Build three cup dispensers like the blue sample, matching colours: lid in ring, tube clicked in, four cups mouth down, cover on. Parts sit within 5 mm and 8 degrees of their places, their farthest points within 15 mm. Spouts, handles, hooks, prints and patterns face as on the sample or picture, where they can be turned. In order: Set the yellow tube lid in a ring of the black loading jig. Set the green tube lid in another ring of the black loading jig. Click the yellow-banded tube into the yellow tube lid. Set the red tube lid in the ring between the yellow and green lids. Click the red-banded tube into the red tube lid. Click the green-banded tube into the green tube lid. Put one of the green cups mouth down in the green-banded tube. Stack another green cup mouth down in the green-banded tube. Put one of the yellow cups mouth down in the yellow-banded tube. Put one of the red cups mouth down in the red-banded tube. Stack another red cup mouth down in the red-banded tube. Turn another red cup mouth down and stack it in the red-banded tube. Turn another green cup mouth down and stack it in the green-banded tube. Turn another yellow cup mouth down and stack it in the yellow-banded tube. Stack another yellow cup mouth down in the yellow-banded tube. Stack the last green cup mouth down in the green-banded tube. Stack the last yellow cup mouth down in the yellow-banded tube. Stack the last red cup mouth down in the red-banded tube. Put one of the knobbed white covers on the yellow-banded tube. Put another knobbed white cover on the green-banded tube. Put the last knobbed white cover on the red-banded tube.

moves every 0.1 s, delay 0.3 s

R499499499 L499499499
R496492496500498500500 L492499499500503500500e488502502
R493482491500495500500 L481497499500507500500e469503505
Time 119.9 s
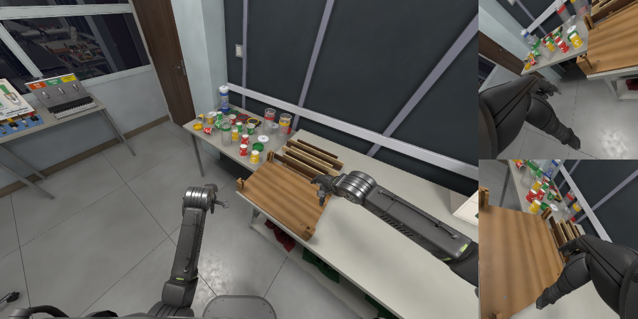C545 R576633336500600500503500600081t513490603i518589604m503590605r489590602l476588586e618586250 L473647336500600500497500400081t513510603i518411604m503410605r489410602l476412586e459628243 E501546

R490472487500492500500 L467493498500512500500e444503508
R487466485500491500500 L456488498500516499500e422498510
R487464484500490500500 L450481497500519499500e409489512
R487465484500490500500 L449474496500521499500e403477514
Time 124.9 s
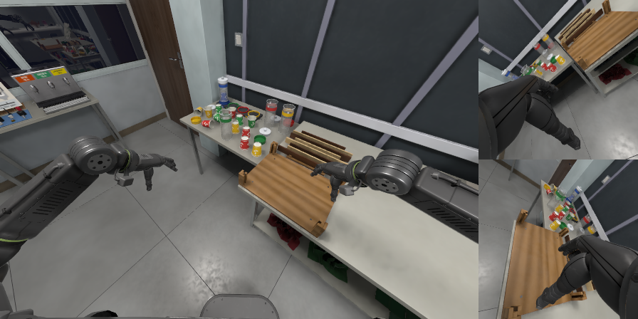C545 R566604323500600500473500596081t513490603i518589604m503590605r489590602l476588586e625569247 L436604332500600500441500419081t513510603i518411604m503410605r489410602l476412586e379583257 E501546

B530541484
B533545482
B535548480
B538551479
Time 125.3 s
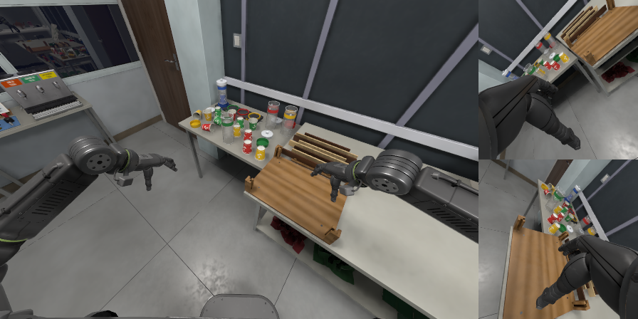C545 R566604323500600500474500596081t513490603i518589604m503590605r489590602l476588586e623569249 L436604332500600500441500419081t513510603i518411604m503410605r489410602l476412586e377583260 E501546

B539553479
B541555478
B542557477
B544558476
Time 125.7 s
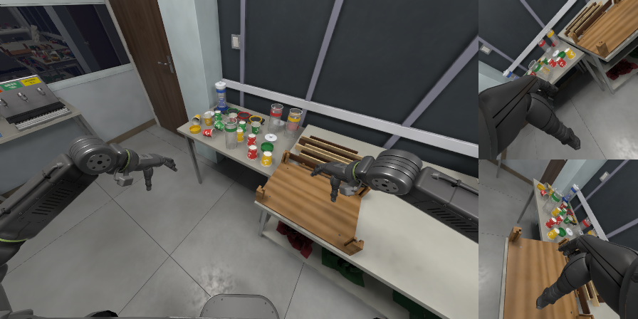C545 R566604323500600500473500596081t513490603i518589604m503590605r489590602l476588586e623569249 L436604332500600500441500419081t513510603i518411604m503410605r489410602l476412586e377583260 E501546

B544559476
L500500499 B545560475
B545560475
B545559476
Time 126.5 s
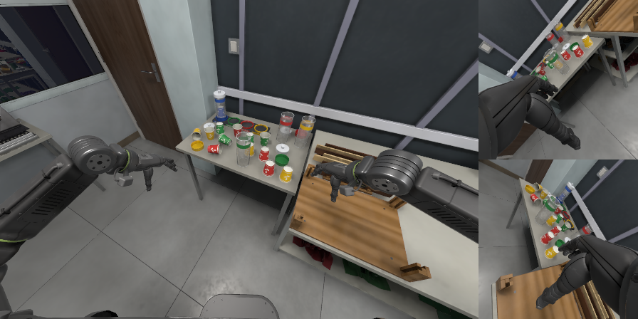C545 R566604323500600500474500596081t513490603i518589604m503590605r489590602l476588586e623569248 L436604332501600500441500419081t513510603i518411604m503410605r489410602l476412586e377583260 E501546

B539553479
B537550480
B535547481
B533544482
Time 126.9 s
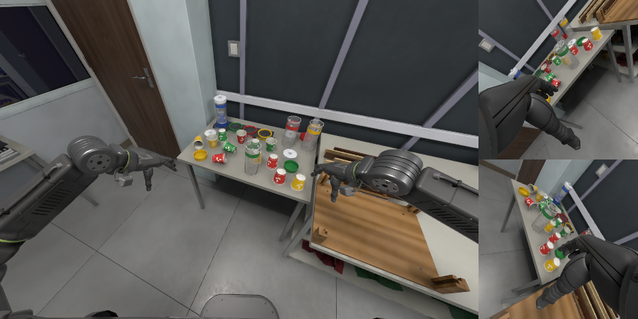C545 R566604323500600500474500596081t513490603i518589604m503590605r489590602l476588586e624569248 L436604331501600500441500419081t513510603i518411604m503410605r489410602l476412586e377583259 E501546

B530541483
B527537485
B524533487
B521528488
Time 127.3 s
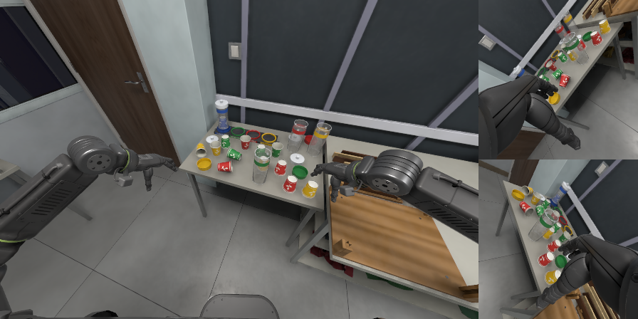C545 R566604323500600500474500596081t513490603i518589604m503590605r489590602l476588586e626569247 L436604331501600500441500419081t513510603i518411604m503410605r489410602l476412586e380583256 E501546

B517524490
B514520492
B511515494
B508510496
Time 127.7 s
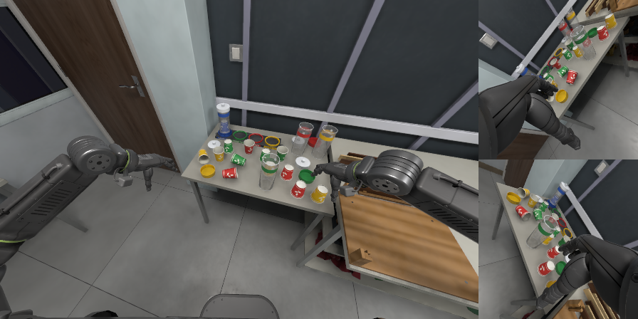C545 R566604322500600500474500596081t513490603i518589604m503590605r489590602l476588586e625569247 L437604331501600500441501419081t513510603i518411604m503410605r489410602l476412586e379583257 E501546

hold
B503501499
B507500497
B514501495
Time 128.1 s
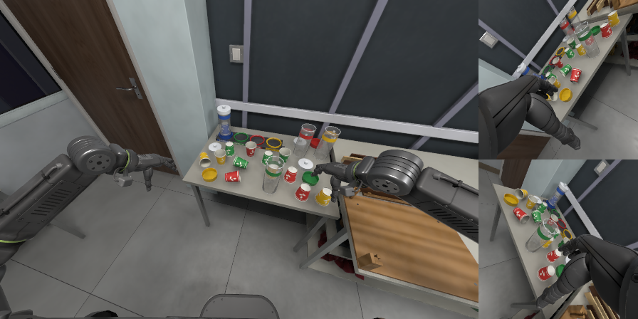C545 R566604322500600500474500596081t513490603i518589604m503590605r489590602l476588586e626569246 L436604331501600500441500419081t513510603i518411604m503410605r489410602l476412586e380583256 E501546

B521501493
B529501491
B536501489
B541501487
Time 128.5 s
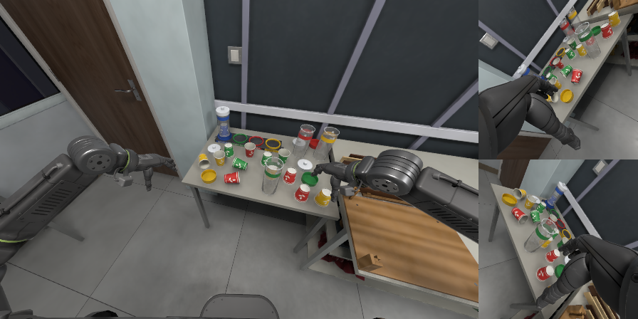C545 R566603323500600501474499596081t513490603i518589604m503590605r489590602l476588586e625569250 L436603332500600501441501419081t513510603i518411604m503410605r489410602l476412586e379583260 E501546

B546500485
B550500483
B554501482
B557501482
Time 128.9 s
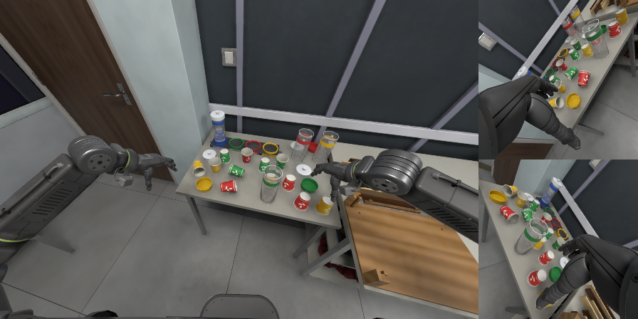C545 R566604323500600500474500596081t513490603i518589604m503590605r489590602l476588586e626569248 L436604332501600500441501419081t513510603i518411604m503410605r489410602l476412586e380583257 E501546

B560501481
B561501480
B561501480
B560501481
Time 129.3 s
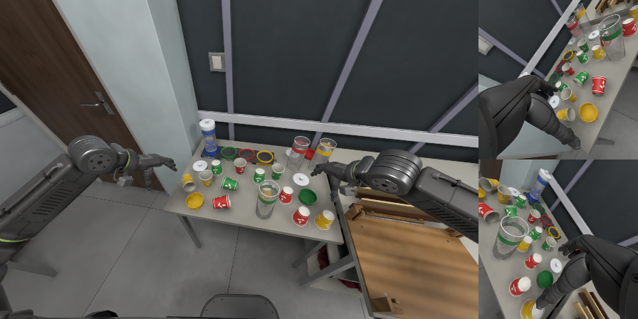C545 R566604323500600500474500596081t513490603i518589604m503590605r489590602l476588586e626569247 L436604332500600500441500419081t513510603i518411604m503410605r489410602l476412586e380583257 E501546

B558500481
B556500482
B553501483
B549501484
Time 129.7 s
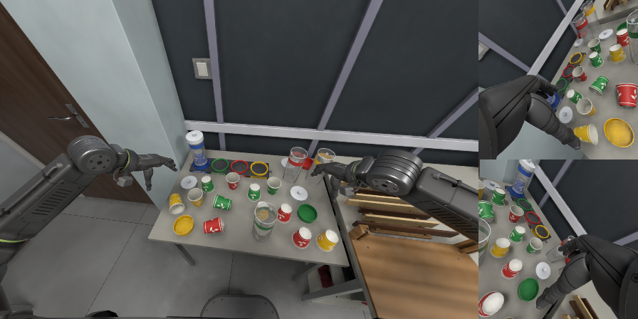C545 R566604323500600500474500596081t513490603i518589604m503590605r489590602l476588586e626569249 L436604331500600500441500419081t513510603i518411604m503410605r489410602l476412586e380583260 E501546

B544501485
B539501487
B533501490
B526500492
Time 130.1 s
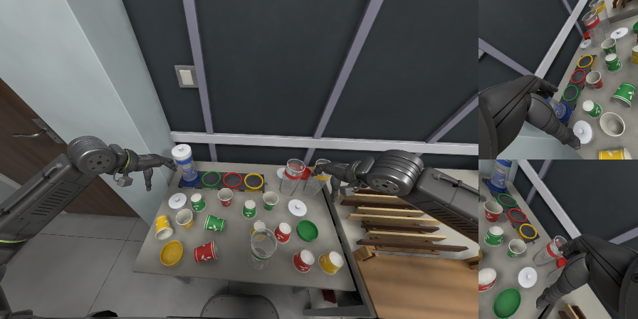C545 R566604322500600500473500596081t513490603i518589604m503590605r489590602l476588586e626568246 L436604331500600500441500419081t513510603i518411604m503410605r489410602l476412586e379583255 E501546

B519500494
B512500496
hold
hold
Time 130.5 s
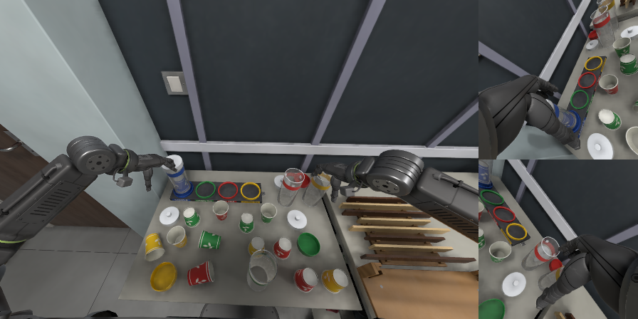C545 R566604322500600500473500596081t513490603i518589604m503590605r489590602l476588586e626568246 L436604331500600500441500419081t513510603i518411604m503410605r489410602l476412586e379583255 E501546

hold
E499508
E498530
E496555
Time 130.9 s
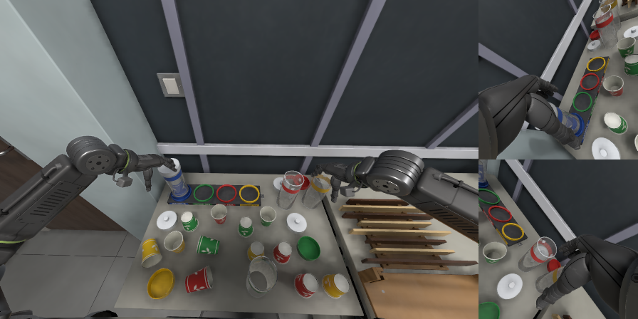C545 R566603323500600501473500596081t513490603i518589604m503590605r489590602l476588586e626568247 L436604331500600500441501419081t513510603i518411604m503410605r489410602l476412586e379583256 E501546

E496569
E496559
hold
hold
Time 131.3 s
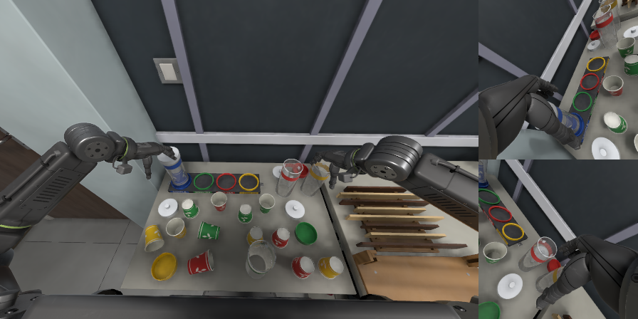C553 R565601325500600500473500596081t513490603i518589604m503590605r489590602l476588586e625566250 L435601333500600500442500419081t513510603i518411604m503410605r489410602l476412586e379580257 E501553

hold
hold
hold
hold
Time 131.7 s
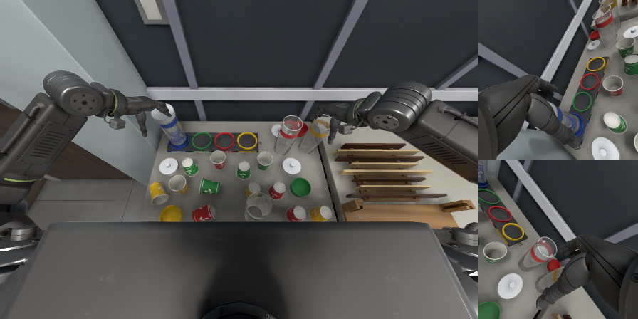C563 R564598329500600500471500596081t513490603i518589604m503590605r489590602l476588586e625563255 L434598335500600500443500418081t513510603i518411604m503410605r489410602l476412586e379578259 E500563

hold
Lt500501500i500499500
Lt500506498i500493497m500496498r500498499
Lt499513493i500486492m500490494r500493496l500496497
Lt500518488i500482487m500484490r500489493l499492495
Lt499515489i500485488m500484489r500482488l498486488
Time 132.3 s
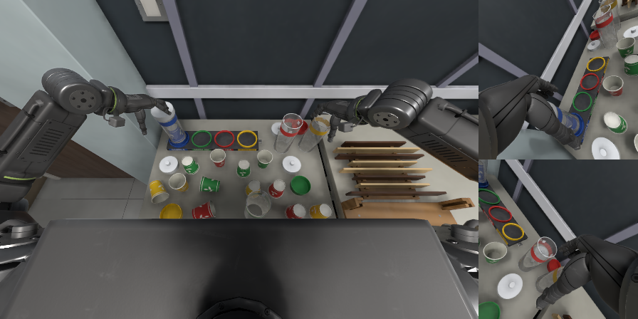C563 R564598329500600500471500596081t513490603i518589604m503590605r489590602l476588586e625563255 L434598335500600500443500418081t513512603i518410604m503410605r489410602l476412586e379578259 E500563

Lt499509492i500491491m500489492r500486490l498485486
Lm500493495r500491493
Lm500497497r500496496
Ll499498497
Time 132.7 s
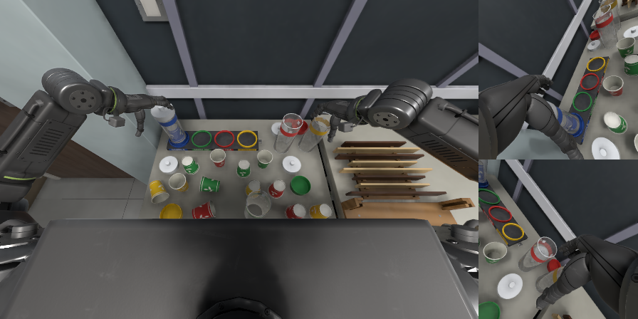C563 R564598329500600500471500596081t513490603i518589604m503590605r489590602l476588586e625563255 L434598335500600500443500418081t512530591i518391591m503391593r489391590l475398574e379578259 E500563

Rt500499500i500501500 Lr500499499
Rt500494498i500507497m500504498r500502499 Lt501500499
Rt500487493i500515492m500511494r500508496l500504497
Rt499483489i500518489m500514491r500513492l499510492
Rt499485488i500515488m500514490r500514491l499513489 Lt501500500
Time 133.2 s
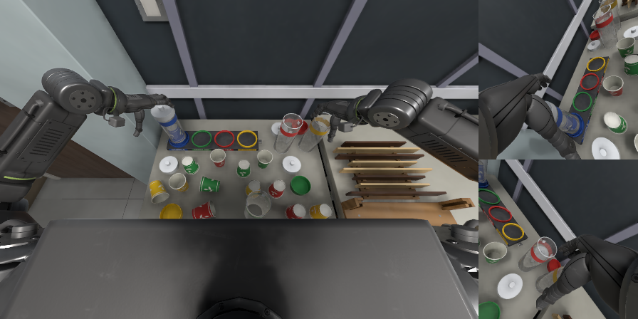C563 R564598329500600500471500596081t512488603i518590604m503590605r489590602l476588586e625563255 L434598335500600500443500418081t511531589i518390590m503389591r489389587l474396572e379578258 E500563

Ri500508492m500512490r500513490l498514487
Ri500505494m500508494
Rt501498498r500506495
Rl499503496
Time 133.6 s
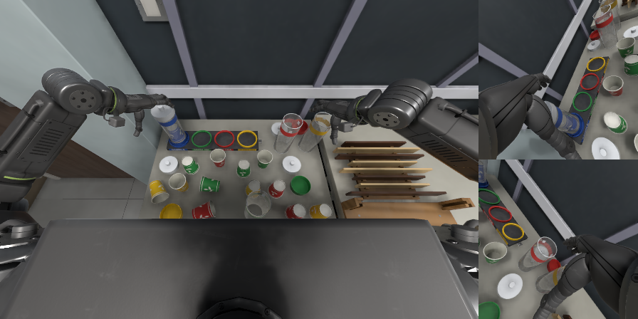C563 R564598329500600500471500596081t512471591i518607593m503607594r489605593l476599577e625563255 L434598335500600500443500418081t513531589i518390590m503389591r489389587l474396572e379578258 E500563

B503503500
B509510499
B515518499
B515518499
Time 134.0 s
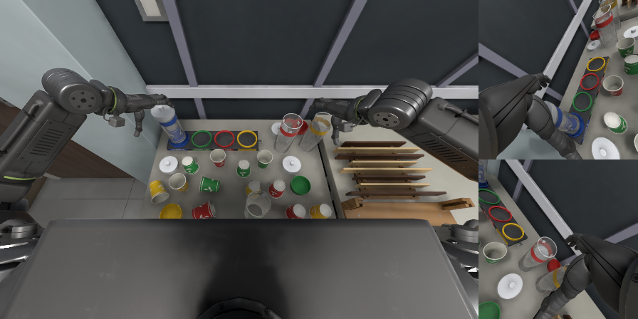C563 R564598329500600501471499596081t512469589i518610590m503611591r489611588l475604571e625563255 L434598335500600500443501418081t513531589i518390590m503389591r489389587l474396572e379578259 E500563

hold
hold
hold
hold
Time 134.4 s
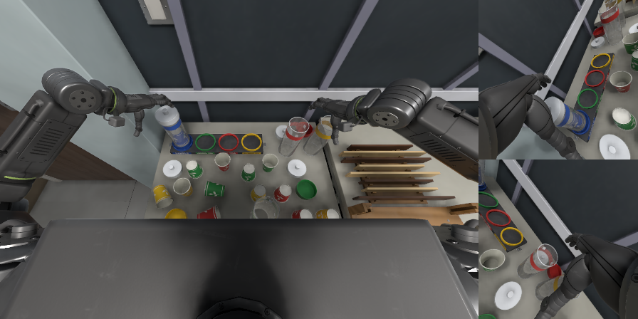C563 R565598328501600500471500596081t513469589i518610590m503611591r489611588l474604571e628563252 L435599334501600500443500418081t513531589i518390590m503389591r489389587l474396572e382577256 E500563

hold
hold
hold
hold
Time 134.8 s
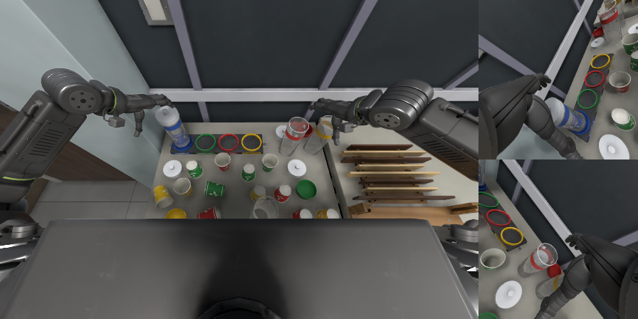C562 R564598329500600501471499596081t513469589i518610590m503611591r489611588l474604571e624563256 L434598335500600501443501418081t513531589i518390590m503389591r489389587l474396572e378578260 E500563

hold
hold
hold
hold
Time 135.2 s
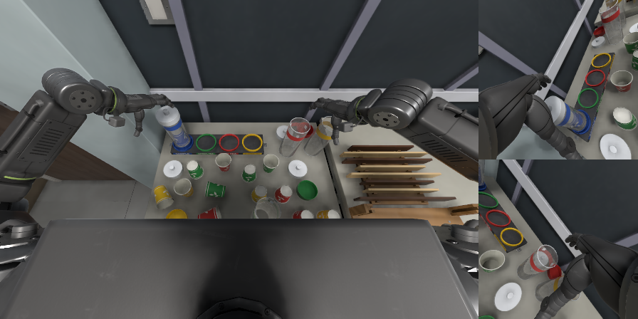C563 R564598329500600500471500596081t513469589i518610590m503611591r489611588l474604571e626563254 L434598335501600500443500418081t513531589i518390590m503389591r489389587l474396572e379577258 E500563

hold
L500497499500505500500t500495505i500505505m500506505r500506505l502506506e497493501
L500495498500510500500t500490509i500511509m500511509r500511509l502511510e495486503
L500493497500516500500t500489509i500512509m500512509r500512509e493482503
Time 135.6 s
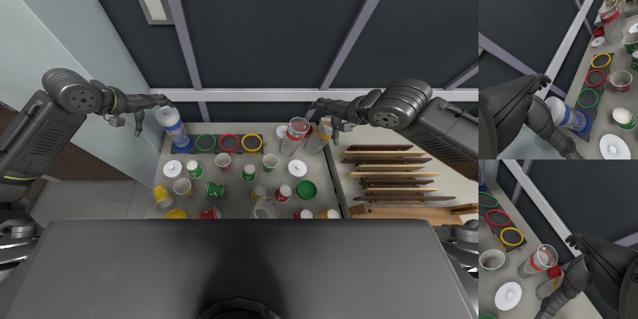C563 R564598329500600500471500596081t513469589i518610590m503611591r489611588l474604571e625563254 L434598335500600500443500418081t513531589i518390590m503389591r489389588l474397572e379578258 E500563

L500495495500519499500t500492506i500510507m500511508r500511508e494483502
L501507483497521497500t500495503i500507504m500505504r500506504e493486493
L502522471495520495500t500496502m500504503r500504502l499499499
L504534460493520493500t500497502i500504502m500502501r500502501
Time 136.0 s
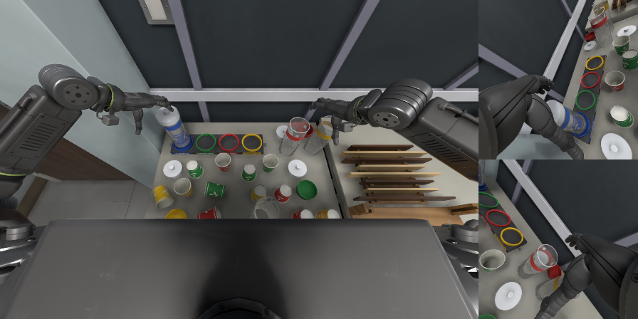C563 R564598329500600500471500596081t513469589i518610590m503611591r489611588l474604571e625563255 L434597334500600500430500428081t513520598i518402599m503401600r489401597l477409584e377572259 E500563

L505538457493520493500t500488503i500511503m500508501
L506539457494520494500t500502499i500500501m500501500
L507540460495521495500t500501499i500498499
L508540462496521495500i500495498
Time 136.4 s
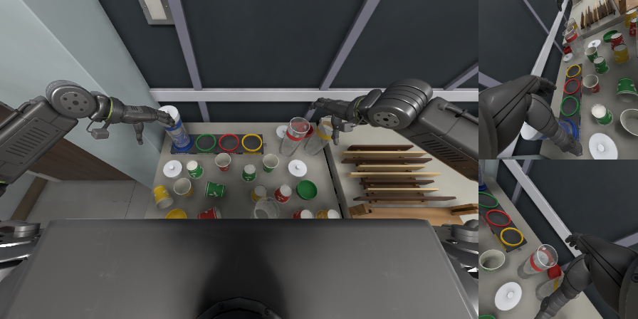C563 R564598329500600500471500596081t513469589i518610590m503611591r489611588l474604571e625563255 L436606323506600492415501448081t513515602i518409602m503406603r489405600l477410585e374568252 E500563

L509539465498522495500
L509537466500522496500
L508536467501522497500
L507536465502522498500
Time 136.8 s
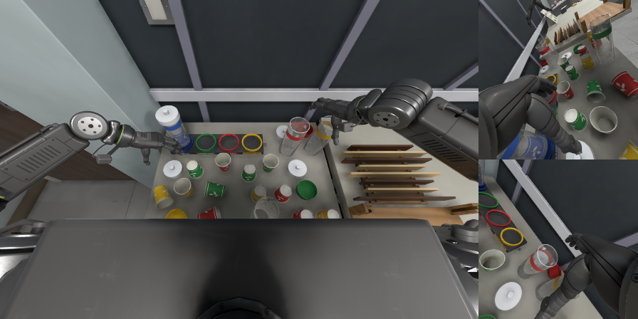C563 R564598329500600500471500596081t513469589i518610590m503611591r489611588l474604571e625563255 L439622308510598485404506474081t513515601i518407602m503406603r489405600l477410585e374570248 E500563

L505537462503522499500
L502537458505521500500
L498537453506521501500
L494535449508520502500
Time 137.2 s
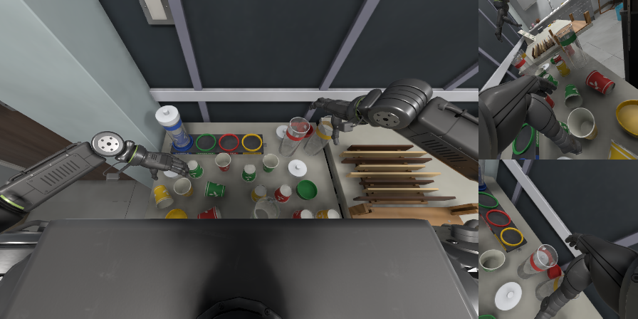C563 R564598329500600500471500596081t513469589i518610590m503611591r489611588l474604571e625563255 L441635295508599486400509501081t513515601i518407602m503406603r489405600l477410584e375575245 E500563

L491534446508519503500
L489532447509518504500
L488529451508517504500
L492523465506516503500
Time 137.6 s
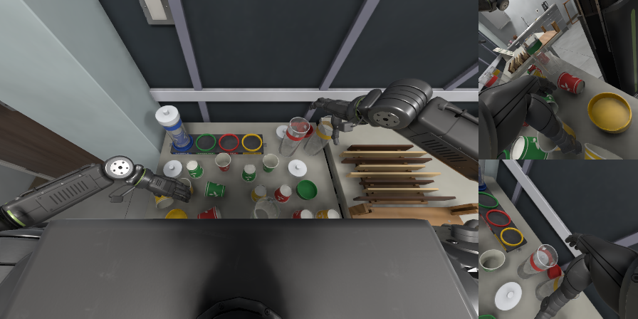C563 R564598329500600500471500596081t513469589i518610590m503611591r489611588l474604571e625563255 L438648278503600494403505525081t513515601i518407602m503406603r489405600l477410584e374572240 E500563

L495517481503514501500
L499509493
L500504498500504500500
hold
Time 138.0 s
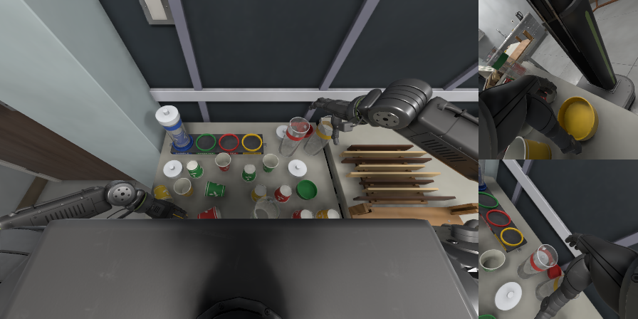C563 R564598329500600500471500596081t513469589i518610590m503611591r489611588l474604571e625564255 L435656268500600500410500543081t513515601i518407602m503406603r489405600l477409584e373570238 E500563

hold
hold
L500509501
L501518502
L501525502
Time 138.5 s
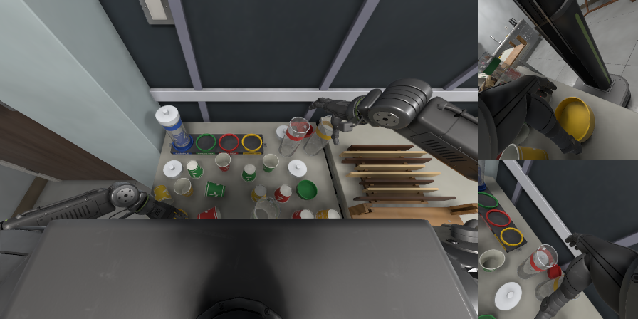C563 R564598329500600500471500596081t513469589i518610590m503611591r489611588l474604571e625563255 L436657267500600500410500545081t513515601i518407602m503406603r489405600l476409584e374571237 E500563

L501524501500500501500t500497501i500502501m500503501r500503502l500505503
L500517500t500495502i500504502m500505502r500505502l500506504
L500509500t500495502r500506502
Lt500497502i500503502m500504501r500506501l500504502
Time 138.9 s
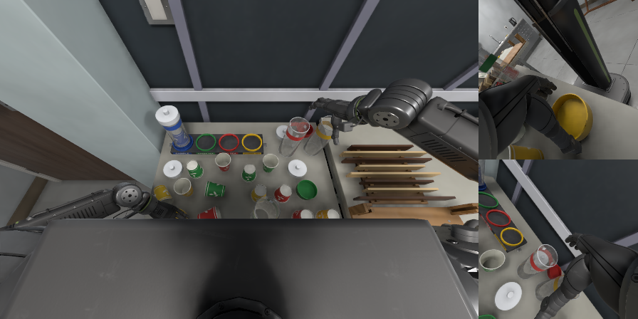C563 R564598329500600500471500596081t513469589i518610590m503611591r489611588l474604571e625563255 L436663268500600500410500545081t513515601i518407602m503406603r489405600l476409584e377579236 E500563

Li500503502m500504501l500504502
Lt500498501m500506500r500506500
Lt500496501i500504501m500506500r500505500l500502501
Li500504501m500501500r500505500l500503501
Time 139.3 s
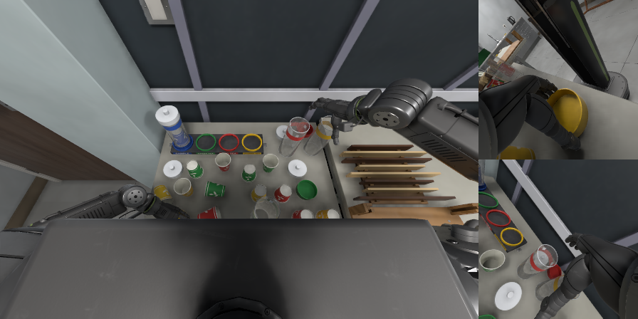C563 R564598329500600500471500596081t513469589i518610590m503611591r489611588l474604571e625563255 L436667268499600500410499545081t513511603i518410604m503412605r490413602l477418589e378581235 E500563

Lt500501500i500505501r500506500l500504502
hold
Lt500489503m500503501r500502500l500499500
Lt500480504i500503501m500505501
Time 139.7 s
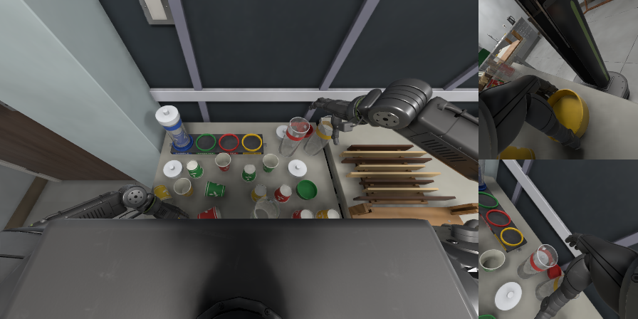C563 R564598329500600500471500596081t513469589i518610590m503611591r489611588l474604571e625563255 L436667268499600500410499545081t513510603i518415605m503414605r490419602l477421590e378581235 E500563

Lt500476503i500506501m500506500r500501500
Lt499479503i500508502
L501498499t499482502i500509502r500504501
L501486499m500507500
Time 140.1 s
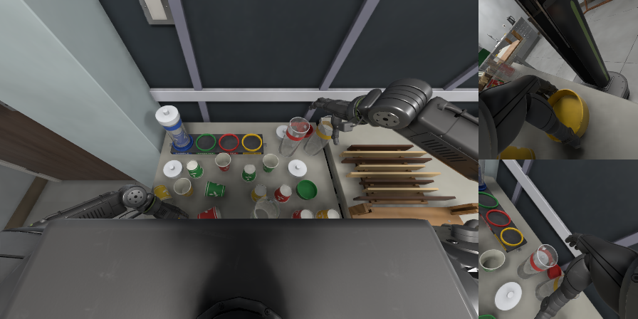C563 R564598329500600500471500596081t513469589i518610590m503611591r489611588l474604571e625563255 L436667268499600500410499545080t514508604i518415605m503415605r489419602l477421590e378581235 E500563

L501471500500499499500
L504455504500498500500
L508446508500497500500
L517445516500496500500
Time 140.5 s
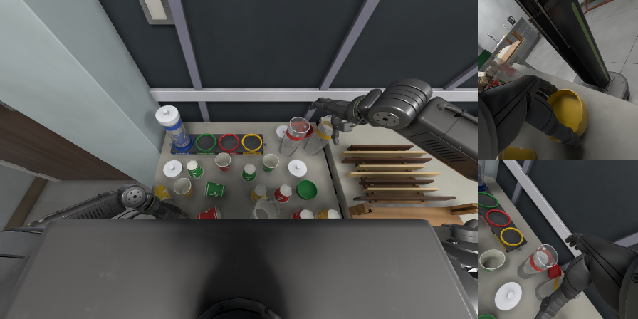C563 R564598329500600500471500596081t513469589i518610590m503611591r489611588l474604571e625563255 L436662268499600500410499544080t514507604i518415606m503415605r489419602l477421590e376577236 E500563

L525450524500496499500
L533461534500495499500
L539472540500494500500t498482503m501507501r501503500
L543481544500494500500e527555530
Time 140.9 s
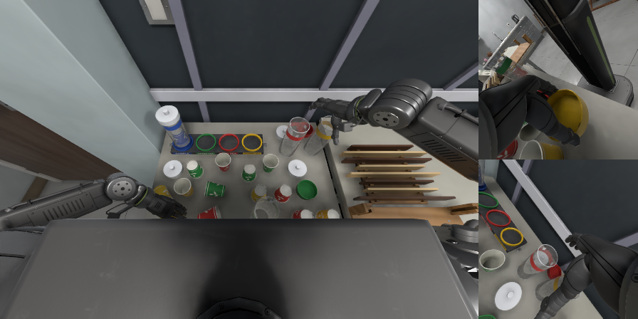C563 R564598329500600500471500596081t513469589i518610590m503611591r489611588l474604571e625563255 L441644273499600500409499541080t514507604i518415606m503415605r489419602l477421590e373568240 E500563

L545486544500494500500e528543544
L547489544500494500500e527529553
L548491543500494500500e527519557
L549493541500494499500e529511558
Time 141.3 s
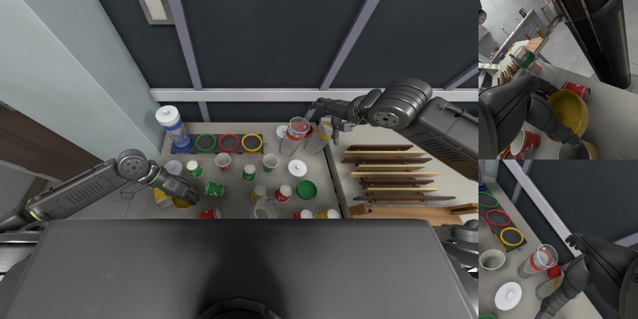C563 R564598329500600500471500596081t513469589i518610590m503611591r489611588l474604571e625564255 L455636288499600499406499534079t513507604i518416606m503415605r490419602l477421590e381585249 E500563

L549496540501494499500e531506556
L550499539501494499500e536507551
L550502540501494500500e539505549
L549504541501493500500e542506544
